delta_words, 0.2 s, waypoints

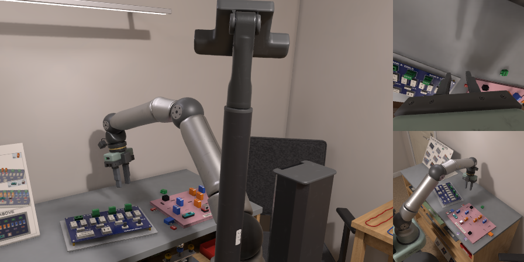R -250 537 1267, 17 98 -11, 52 0 85, 35. Base. Camera 625, 1 25 97, 100 -4 0

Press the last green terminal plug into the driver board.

R right 0 tipaway 0 B500499500
